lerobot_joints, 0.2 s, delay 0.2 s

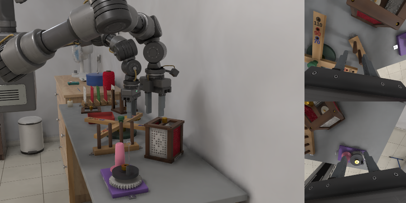R joints 122 38 -123 102 -73 21 122, 527 -324 250, 0 0 -100, 46 -89 0, 48. L joints 104 -7 -111 79 -69 18 139, 524 -27 163, 0 0 -100, -61 -79 0, 40. Torso joints 767. Base. Camera 158 -1359 541, 32 92 -23, 94 -33 0
{"right_j1.pos": 121.6, "right_j2.pos": 38.3, "right_j3.pos": -122.7, "right_j4.pos": 102.0, "right_j5.pos": -73.4, "right_j6.pos": 21.4, "right_j7.pos": 122.2, "right_grip.pos": 44, "left_j1.pos": 104.2, "left_j2.pos": -6.7, "left_j3.pos": -111.5, "left_j4.pos": 79.5, "left_j5.pos": -69.5, "left_j6.pos": 18.1, "left_j7.pos": 139.3, "left_grip.pos": 37, "t1.pos": 766.6, "forward.pos": 0.0, "left.pos": 0.0, "turn_left.pos": 0.0}

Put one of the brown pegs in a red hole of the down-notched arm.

{"right_j1.pos": 121.6, "right_j2.pos": 38.2, "right_j3.pos": -122.7, "right_j4.pos": 101.9, "right_j5.pos": -73.5, "right_j6.pos": 21.5, "right_j7.pos": 122.2, "right_grip.pos": 44, "left_j1.pos": 103.2, "left_j2.pos": -6.8, "left_j3.pos": -111.9, "left_j4.pos": 79.1, "left_j5.pos": -69.0, "left_j6.pos": 17.3, "left_j7.pos": 139.0, "left_grip.pos": 37, "t1.pos": 766.5, "forward.pos": 0.0, "left.pos": 0.0, "turn_left.pos": 0.0}
